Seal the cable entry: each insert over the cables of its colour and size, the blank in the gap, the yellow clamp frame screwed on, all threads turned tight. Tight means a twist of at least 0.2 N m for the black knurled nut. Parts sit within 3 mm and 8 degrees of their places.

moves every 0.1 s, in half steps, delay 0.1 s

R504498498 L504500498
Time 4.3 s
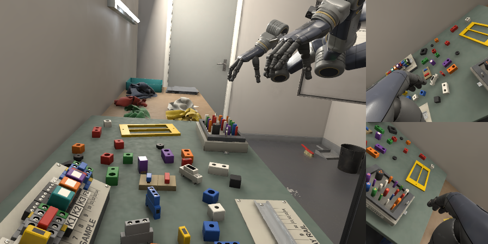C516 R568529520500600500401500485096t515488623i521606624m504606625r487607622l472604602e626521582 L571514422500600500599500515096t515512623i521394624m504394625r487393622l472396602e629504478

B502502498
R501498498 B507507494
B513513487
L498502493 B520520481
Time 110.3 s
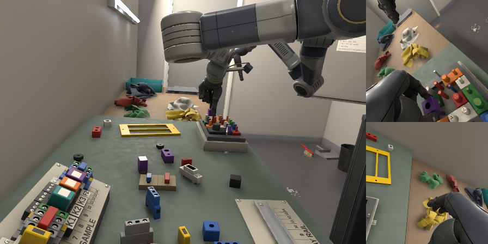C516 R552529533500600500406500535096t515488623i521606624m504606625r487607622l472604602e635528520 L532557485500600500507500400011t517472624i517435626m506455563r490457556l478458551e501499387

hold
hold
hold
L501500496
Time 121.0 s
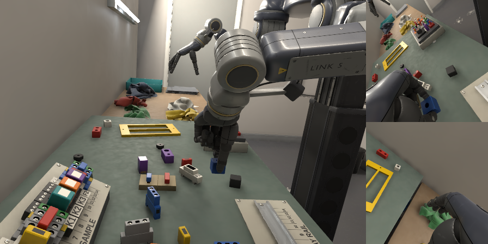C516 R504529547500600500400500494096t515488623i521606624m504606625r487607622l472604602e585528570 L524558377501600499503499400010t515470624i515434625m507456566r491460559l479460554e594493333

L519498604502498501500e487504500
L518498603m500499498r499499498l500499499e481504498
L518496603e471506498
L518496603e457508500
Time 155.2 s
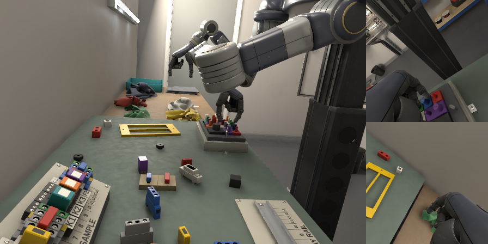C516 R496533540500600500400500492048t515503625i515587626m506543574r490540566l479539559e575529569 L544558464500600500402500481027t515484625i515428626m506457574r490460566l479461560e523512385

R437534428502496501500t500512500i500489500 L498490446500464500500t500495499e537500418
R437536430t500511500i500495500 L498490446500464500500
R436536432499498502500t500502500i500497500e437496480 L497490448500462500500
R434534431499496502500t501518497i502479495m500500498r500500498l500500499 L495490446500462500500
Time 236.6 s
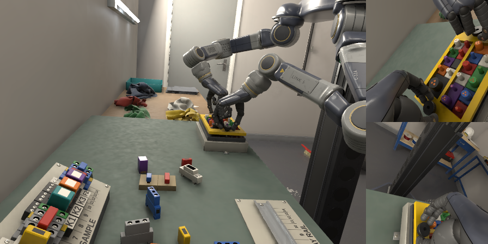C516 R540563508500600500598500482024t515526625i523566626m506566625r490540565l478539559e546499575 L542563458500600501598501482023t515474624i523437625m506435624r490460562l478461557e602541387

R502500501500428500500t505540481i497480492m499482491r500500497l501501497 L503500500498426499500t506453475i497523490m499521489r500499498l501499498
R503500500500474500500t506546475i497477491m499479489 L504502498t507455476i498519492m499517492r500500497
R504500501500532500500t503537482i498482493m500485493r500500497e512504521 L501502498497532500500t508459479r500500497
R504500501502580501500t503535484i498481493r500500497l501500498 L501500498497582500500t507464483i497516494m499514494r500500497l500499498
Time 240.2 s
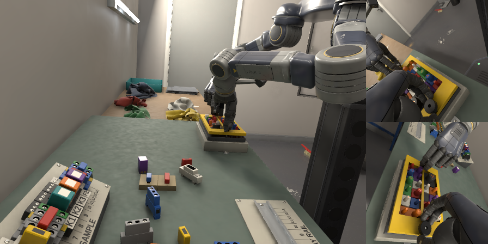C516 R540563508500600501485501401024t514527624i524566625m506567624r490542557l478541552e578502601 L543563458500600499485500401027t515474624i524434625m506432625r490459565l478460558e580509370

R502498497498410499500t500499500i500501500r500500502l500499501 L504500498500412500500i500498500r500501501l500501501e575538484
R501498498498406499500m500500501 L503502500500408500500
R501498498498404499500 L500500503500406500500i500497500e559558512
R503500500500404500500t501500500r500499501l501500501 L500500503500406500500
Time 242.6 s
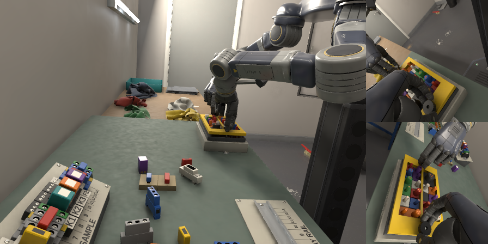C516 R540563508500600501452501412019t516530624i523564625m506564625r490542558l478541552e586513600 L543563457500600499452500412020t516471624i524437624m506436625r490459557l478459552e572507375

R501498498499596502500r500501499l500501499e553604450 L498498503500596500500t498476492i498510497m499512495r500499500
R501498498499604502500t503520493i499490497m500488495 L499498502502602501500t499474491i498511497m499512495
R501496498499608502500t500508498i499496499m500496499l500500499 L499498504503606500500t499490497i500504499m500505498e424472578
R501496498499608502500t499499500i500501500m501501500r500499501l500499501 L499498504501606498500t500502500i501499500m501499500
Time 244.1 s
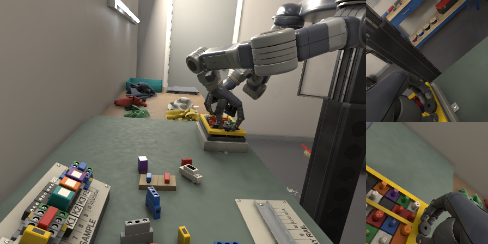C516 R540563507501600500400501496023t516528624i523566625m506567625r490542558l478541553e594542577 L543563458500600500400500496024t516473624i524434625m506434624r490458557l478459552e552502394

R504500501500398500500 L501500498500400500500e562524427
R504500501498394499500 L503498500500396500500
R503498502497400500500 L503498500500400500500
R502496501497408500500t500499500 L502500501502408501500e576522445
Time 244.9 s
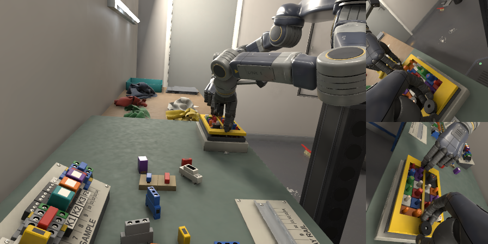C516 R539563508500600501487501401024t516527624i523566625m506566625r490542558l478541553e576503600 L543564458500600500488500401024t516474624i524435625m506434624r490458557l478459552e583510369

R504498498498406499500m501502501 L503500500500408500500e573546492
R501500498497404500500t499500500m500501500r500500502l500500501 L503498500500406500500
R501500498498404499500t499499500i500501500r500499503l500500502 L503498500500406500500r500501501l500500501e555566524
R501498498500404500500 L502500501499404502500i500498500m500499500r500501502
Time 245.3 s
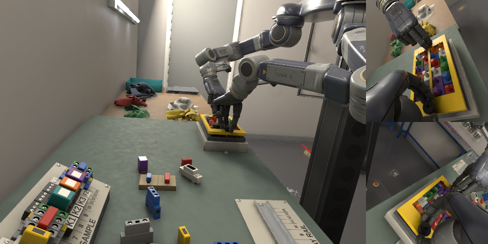C516 R540563508500600500554500416024t516527624i523566625m506567625r490542560l478540554e561503590 L543564458501600500554499416024t516474624i524435625m506434624r490458557l478459552e597522370

R503500500500398500500 L500500500499396502500t499500500l500501502
R504502501500392500500t499503500i500497500m501499501r500499505l501499505e425480416 L498498499499392502500t499496500i500502501m500502501r500501508l501502507
R504500501502390501500t500507499i500498500m500499501r500500504l501499504 L498498499500390500500t500484496i499506499m500506498r500501506l501502506
R500500500502402501500t502527491i499488497m500488496r500500501l500499501e446474422 L501500498498400499500t504464485i498517495m499516493r500500502l501500502
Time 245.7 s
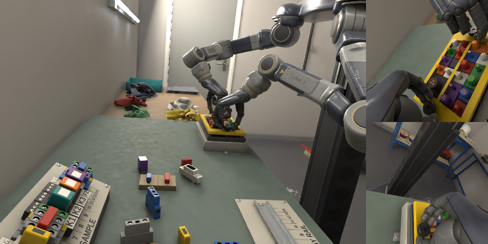C516 R540563508501600499595499469025t516526624i523566625m506566625r490540563l479540556e548501578 L543563458500600501595500468025t515474624i524434625m506434625r490459560l478460554e603538383

R500500500500442500500t505545476i497479491m499480489r500500497l500500497 L504502498497438498500t509448469i497524489m499523487r500500497l500500498
R504500501500490500500t505547473i497478490m499480489 L503502500496488499500t508454474i498518492m499519491l501500497
R506500502502548501500t503540479i497479492m499482491r500500497 L500502500497548500500t506460480i497517493m501517493r500500497l501499498
R504500501502590501500t502533485i498484494m499486494r500500497l501501498e546518569 L498500496497590500500t503469486i496510496m504512495r500500497l501499498
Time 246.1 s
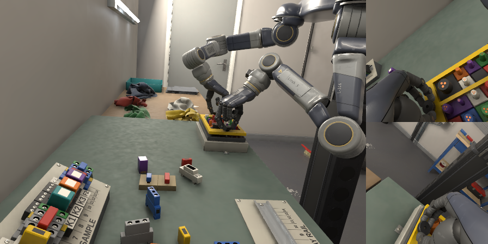C516 R539563507500600500600500508016t517531623i523563624m506562623r491540562l479539556e543499571 L543563458500600501600500508013t516468623i526442623m503438623r490460561l479461556e603545394

R504500501500608500500t501530488i499487496m500488496l501501498 L500502497498608499500t501475491i496506498m501510497l500500498
R504500501499610502500t500523491i499490497m500492497r500500497l501501498e574522585 L500504500498612499500t500483494i497503499m501506498r500499497l500500498
R506500499499608502500t500517495i499494498m500495498l500500498 L501504498500608500500t499488497i498501500m501504499l500500498
R506500499500604500500t500510497i499497499m500497499r499501497l500500498e582514571 L500502497500602500500t498493498i499499500m502502499r500499498l500499498
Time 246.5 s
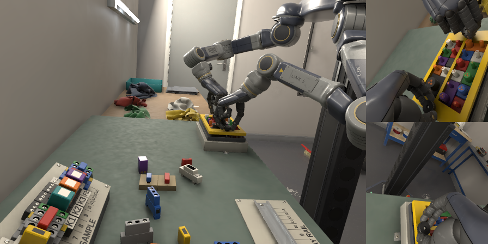C516 R539563508500600500577501436017t516530624i524563625m506563624r491540559l479540554e558503588 L543563458500600499576499435017t516470624i524440624m505437624r490459558l479460553e598524371

R506500499500602500500t500507499i499498500m500499500l500500498 L497502498500598500500t497496499i499498501m501502500r499499498e436410465
R503500500499600502500t501506499i500499500m500499500 L495502496500596500500t497495499m501503499l500499499
R503500500499596502500t502509498m500497499r500502499l500501499 L496500499503594500500t498489497i499503499m500505498
R503502500499592502500t503512497i499496499m500495499e567512530 L496500499503592500500t498483495i499507498m500509497r500499500
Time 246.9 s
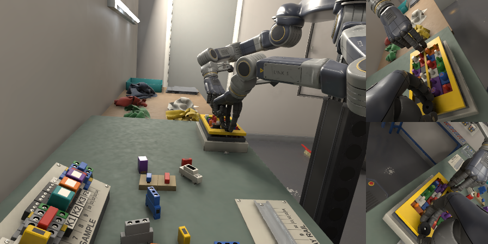C516 R540563508500600501513501401019t514529624i524563625m506564625r490541557l479541552e574504599 L543563458500600499513499401020t516471624i523437625m506436625r490458556l478459551e584510368

R503502500500590500500t503511497m500496498e568540516 L496500499503590500500
R503502500497590500500t503514496i499494498m500493498 L496498502502590501500t498481494i499507498m499510497
R504500498499590502500r500501499 L496498502500590500500i499507498m499510496
R504500498499592502500t503515496i499493498e556600459 L496500502500594500500t497483494m499509496l500499500
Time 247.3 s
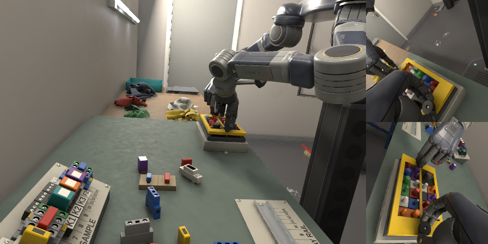C516 R540563508500600501456501410018t515530624i523563625m506564624r490542557l478541551e585510601 L543563457500600500457500410018t516470624i523438625m507436625r490457556l478459551e574508374

R501500498499600502500t504516495m500491497 L496500505500600500500t497485495i499506498m500507497e416474569
R501498498499606502500t502508498i499496499m500496499 L496498505500606500500t498492498i500503499m500504499
R501498498499610502500t499500500i500499500m500501500r500499500 L498498506501610498500t500500501i499500500m500501500l500501500e425472586
R501498498499588502500t499498500i500501500m500502500 L498498506501588498500t500501500i500498500m500499500
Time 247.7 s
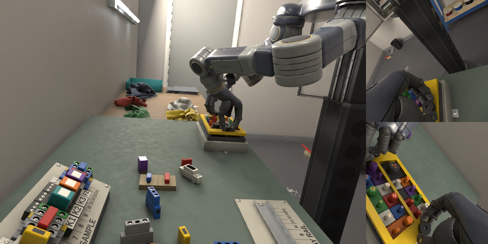C516 R540563508500600500404501471019t515530624i523563625m506564625r490543556l478541551e594539581 L543563457500600499404499471018t516470624i523438625m506436625r490457556l478458551e554502392

R503498500502544501500t500498500i500503500m500503500 L499498504501544498500t499502500i500497500m500497500
R503498500502512501500 Lt499502499
hold
Lt500501500
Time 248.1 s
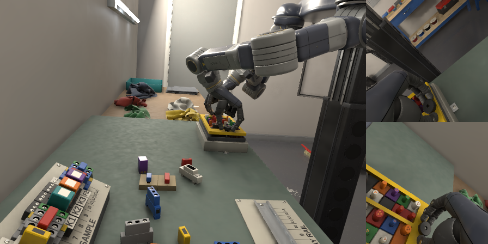C516 R540563508500600500400500500024t514527624i524566625m506567625r490542556l478541551e594544574 L543564457500600500400500500023t516473624i523435625m506434625r490457556l478459551e551501396

Rt500499500m500501500r500498503l500500503
Ri500501500r500499506l500499503 L502498501
R500500500500476500500t500498500r500499505l501498506 L502498501500476500500
R502500501500432500500 L502500501500432500500e534512451
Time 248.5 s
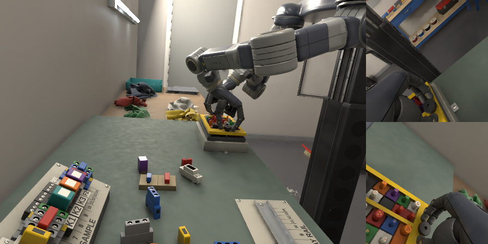C516 R540563507500600500400500493026t514527624i523567625m506568625r490541561l478540555e594542576 L543563458500600500400500493025t516474624i523434625m506433625r490457556l478459551e552502395

R503500502500402500500i500501500r500500502l500500503 L503500500502402501500
R506500499498394499500r500500502l500500502 L503498500499396502500i499501500e572526424
R504498501498398499500l500500502 L503498500500400500500e576524432
R502496501496406499500r500500502e449382554 L500500500502406501500
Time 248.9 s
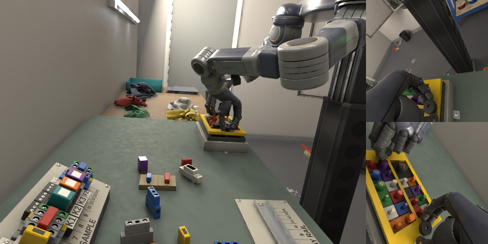C516 R540564508501600502432502427027t514526624i523567625m506568625r490541563l479540558e589519598 L543563458500600500431500427024t516474624i523435625m506435624r490457556l478459551e566507379

R499498502496412499500r500500502 L500502500500410500500
R497498500497414500500e440430507 L502500501500412500500i501500500m499498501e572512457
R497498500499414502500r500500502 L502498501500414500500
R501496498498410499500 L503500500500412500500e572522474
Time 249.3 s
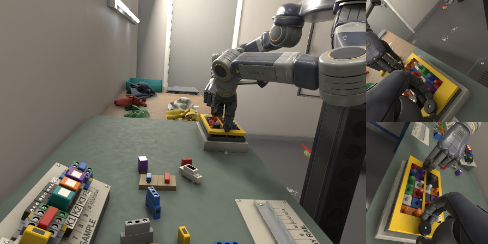C516 R539563508500600501490501400026t514525624i523568625m506566624r490541565l479540559e577503601 L542563458500600499491499400025t516474624i523435625m505433625r490457556l478459551e581509369

R505498496498406499500m500502501 L504500498500408500500e576542489
R505498496498406499500i501501501m500502501 L504500501500406500500m501500500
R503500500498406499500 L504500501500406500500i499499500e557562518
R503500500500404500500 L502500501499406502500i500498500r500502504l501501503
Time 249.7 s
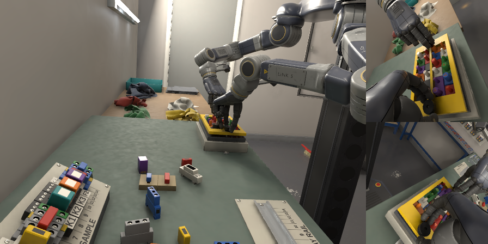C516 R540563508500600500557500418027t514525624i524568626m506567625r490541566l479540559e562503591 L543564458501600500557499418025t516474624i523435625m506433625r490457556l478459551e596520369

R503500500500400500500e421486428 L498498499499400502500t499500500m500499500r500501504
R503502500500394500500t501502500i500496500m501500501 L498498499499394502500t499498500i501500501m500502500r500502509l501502508
R503502500502390501500t501504499i499496499r500500499e429474414 L498498499499390502500t500490498i500503500m500505499r500501506l501501506
R502500501502394501500t502522494i498488497m500490497r500500498l500500499 L498498499497392500500t503469489i498514496m500515494r500501502l501500502
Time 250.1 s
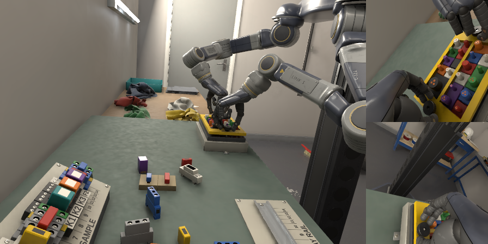C516 R540563507500600499596499472026t515526624i524567626m506566625r490541566l479540559e549501580 L543563458500600501596500471026t515474624i524434625m506433625r490459563l478461557e602536381

R502498501500428500500t505540482i497480492m499481491r500500497l500500497 L504502498498426499500t507452474i497523490m499522488r500500497l501499498
R502500501500474500500t506548473i497476490m498478488r500500497 Lt508452472i497520491m499520489r500500497
R503500502502532501500t504541478i497480491m499483491r500500497e512502521 L500502500497532500500t507458479i497517493m499519491r500500497l501500498
R504500501502580501500t503538481i496481492m500483492r499500497l501501498 L500502500497582500500t506466485i497512496m498515494r500500497l500500498
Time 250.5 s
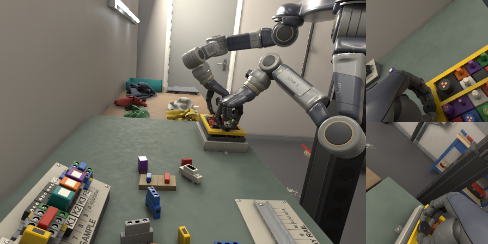C516 R539563507500600500599500511014t516531623i526562624m503560623r491541563l479540557e541497568 L543563458500600501599500511017t513470624i523440624m509437624r490460562l479460556e602548399

R507500500500606500500t503532486i495484495m503489496r499500497l501501498e559524582 L503502500497606500500t506472489i499508498m496511496l500500498
R506500502499612502500t502525490i497487496m501492497r500500497l501501498 L503504500498610499500t505479493i500504499m497507497r500499497l500500498e487400390
R506500502499608502500t501518494i498491498m502496499r500501497l500500498 L503504500498608499500t502487497i500502500m499504499r500499497l500499498
R507500500500604500500t500512496i498494498m502498499l500500498e582516574 L501504498500604500500t501491498i499500500m500502500l500499498
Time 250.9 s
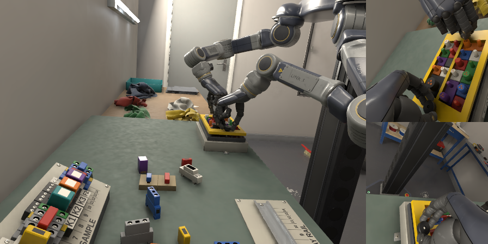C516 R539563508499600500580501440016t516531624i524563625m505561624r490541560l479541554e552501583 L543563458500600500580500440017t516470624i524438624m506438624r490459559l479460554e601531377

R506500499498602499500t500508498i498496499m502500500r500501497l500500498 L500502500500600500500t500494499i499500500m501501500r500499498l500499498e440406460
R504500501500600500500t501506499i498497499m501500500l500501498 L498502499500598500500t499496499m501501500l500499499
R504500501499598502500t503505499i499498499m500501500r500501499e574496548 L498502499501596498500t499494498m500502499r500499500
R504502501499594502500t504507499i499497499m500499500e567500538 L500500500501592498500t499489497i500504499m500504499
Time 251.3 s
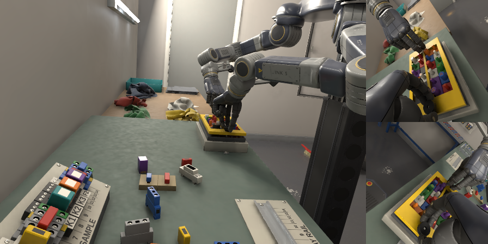C516 R539563508500600501519501402019t513529624i523563625m506563624r490542557l478541552e569503596 L543563458500600499518499402020t516471624i523437625m506437624r490458557l478459552e589512367

R504500501499592502500t504510498i499496499m500497500e568532519 L499500502503590500500t499484495i500507498m500507498
R503500500499590502500t504515496i499493498m500493498e568558506 L499500502503590500500t500477492i499510496m500510496r499499499
R503500500499590502500t504520493i499490496m500490496 L499500502500590500500i499509497
R503500500499592502500t504518494i499491497r499501499 L499500502500592500500l500500499
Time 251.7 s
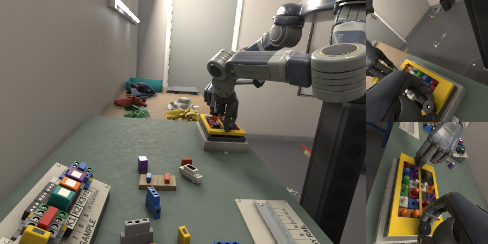C516 R540563508500600501447501415018t514531624i523563625m506564625r490542557l478542551e586512600 L543563457500600500447500415017t515470624i524438624m506438624r490457557l478459552e570507376

R501500498499598502500t504516495m500492497 L499498502500600500500
R501498498499606502500t503510497i499495498m500495498r500500499 L500498503500606500500t500485496i499506498m500506498e418472576
R501496498499610502500t500503500i500499500m500499500r501500500 L500498503500608500500t500497499i500502499m500502499l500500501
R501496498499598502500t499499500i500501500m500501500r501499501 L500498503501596498500t500501500i500499500m500499500e439472574
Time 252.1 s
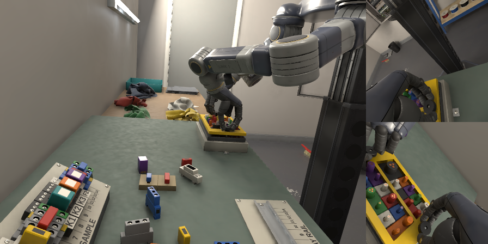C516 R540563508501600501406501465018t515530624i524563624m507564625r490543556l478542551e593530590 L543563457499600500406499466018t516470624i524438624m506437624r490457556l478459551e558504386

R503496500499558502500t499498500i500502500m500503500 L500498503501558498500t500502500i500498500m500498500
Ri500502500 Li500498500m500498500
Lt499501500
Lm500499500
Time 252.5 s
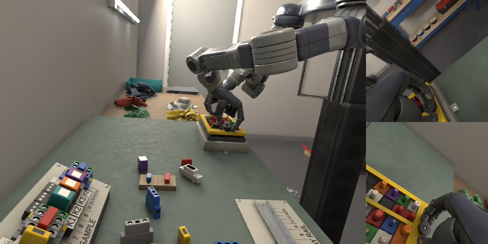C516 R540563508500600500400500500023t514528624i524566625m507567625r491542557l478542551e593543575 L543563458500600500400500500023t516473624i524435624m506435624r489457556l478458552e551501396

hold
Ri499500500
R501500498500488500500 L502498501500486500500
R501500498500446500500 L502500501500446500500
R502500501500408500500 L501500498500410500500e552522434
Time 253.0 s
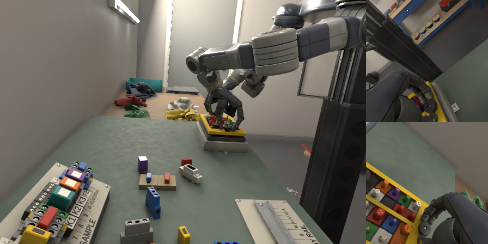C516 R540563507500600500402500482024t514528624i523566625m507567625r491542557l478542551e593539581 L543563458500600500402500483024t515473624i525435624m506435624r489457556l478458552e553503393

R503500502500396500500 L501498498500396500500
R504500501498396499500 L503498500500398500500i499500500e576524429
R503498500498402499500e453378562 L503500500500404500500i499501500
R500496500497410500500t500499500r500500501l500499501 L503500500500410500500
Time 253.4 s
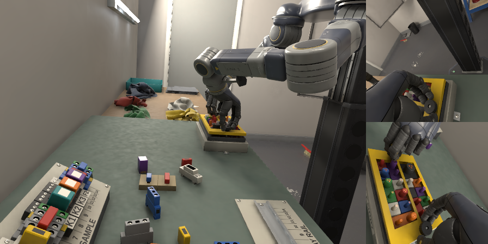C516 R540564508501600502441502419024t514528624i523566625m507567625r491542557l478542551e586513600 L543563458500600500441500419023t515473624i524435624m506436624r489457556l478458552e569507377

R499496502497414500500e442418514 L503500500500414500500e572514454
R499496502497416500500r500500502l500499501 L502500501500416500500
R500498500498416499500i501501500l500500502 L503500500500416500500
R501498498498412499500t501500500m500501501r499500502 L503500500500412500500e575536484
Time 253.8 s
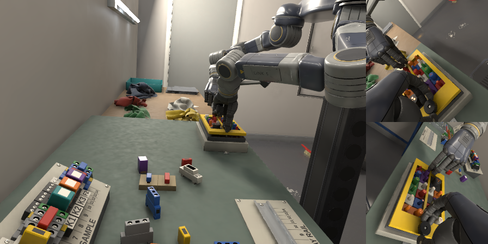C516 R539563508500600501493501400024t514527624i523566625m507567624r491542559l478540552e577502601 L543564458500600500493500400024t515474624i524435624m506435624r489457556l478458552e580509370

R504500498498406499500r499499501 L503500500500408500500
R504498498498404499500r500499503l500500502 L503498500499404502500i501499500e562556511
R501498498498404499500t500499500r500498503 L503498500499404502500
R503500500500402500500e422488431 L500498500500402500500
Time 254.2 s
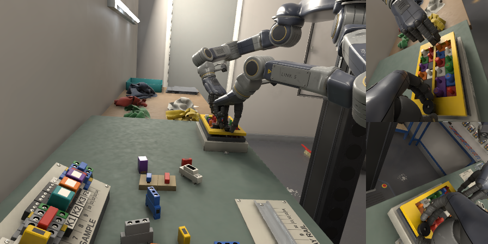C516 R540563508500600500559500419025t515527624i524567625m506566625r490541561l478541555e563502593 L543564458500600500559499419024t515474624i524436624m506434624r489457556l478458552e595518369

R503502500500398500500m500503500r500500502l500500502 L498500499500396500500r500501501
R503502500500392500500i500501500m500501500r500500504l501498504e428480416 L498500499499392502500t500497500i499499501r501503510l501502508
R502500501502390501500t502521494i498491498m499490497r500501502l501499503 L498498499497390500500t502478493i498508498m500508497r501502508l501502506
R500498503502412501500t505542481i497480493m499478491r500501499l501500499e453474430 L503500500497410500500t505458480i497518493m499518492r500500503l501501503
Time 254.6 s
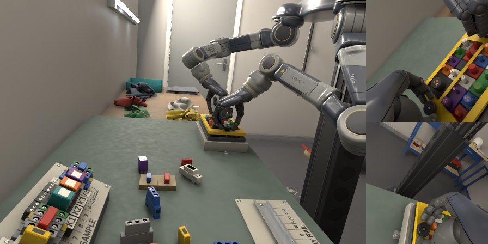C516 R540563507500600500600500495023t515528624i524566625m506565624r490540565l479539559e544498572 L542563458500600501600500494023t514474624i524436625m506436624r490460563l478460557e602544392

R502500501500456500500t509555464i496472487m498472485r500500497 L504502501497452500500t510446466i496526488m499524487r500500497l501499498
R504500501500508500500t507550468i497475489m499477487r500500497 L500502500497508500500t509453473i497520491m499520490r500500497
R506500502502562501500t506547471i496476490m498477488r500500497l500500498 L498500499497564500500t507459479i496516494m500519492r500500497l501499498
R506500502502598501500t504542477i498479492m499480490r500500497l500501498e553520580 L500500497497598500500t506465484i495510496m502514494r500500497l500500498
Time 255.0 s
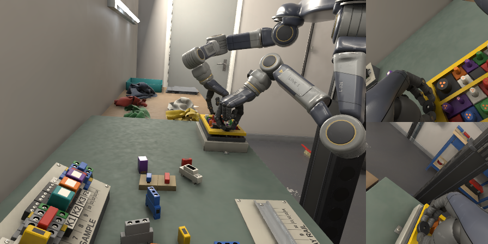C516 R539563507500600500600500503016t517531623i520564624m506561623r490540562l479540556e541497569 L543563458500600501600500502014t514469623i525442623m502438623r490460561l479460555e602547397

R504500501500610500500t500537482i504482494m500486493l501501498 L501502496498610499500t504471489i498508498m504510496l500500498
R505500504500610500500t498530487i504486495m500489495r500500497l500501498e577520585 L500504497498610499500t500478492i499505498m502507497r500499497l500500498e476394402
R505500504499608502500t498523492i500491497m499493497l500501498 L501504498498604499500t498486496i499503500m501504499l500499498
R506500502499604502500t499514496i499496499m499495498r500501497l500500498e584512571 L500502497500600500500t496491498i499500500m501502500l500499498
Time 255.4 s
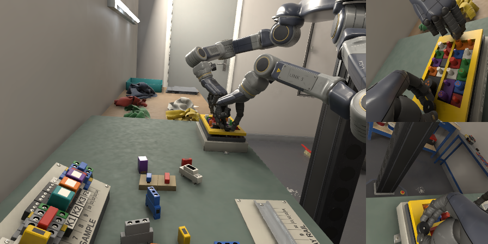C516 R539563508500600501573501431017t514531624i524563624m507562624r490540559l479541553e554501585 L543563458501600500572499430017t517470624i524439624m505437624r490459558l479459553e600527374

R504500501497600500500t501509498i500499500m499496499l500501498 L497502498500598500500t497494499i499499501m501501500r499499499e436422475
R503500500498598499500t503506499i500500501m500498500 L496502499502596501500t498494499
R503502500500594500500t504506499r499501499l500500499e563490540 L497500500502594501500t499492498i500501500m500504499r499499499
R504502501500590500500t504510497i500498499m500495498r499502499e562512527 L497500500503590500500t499489496i500504498m500505498r500499499
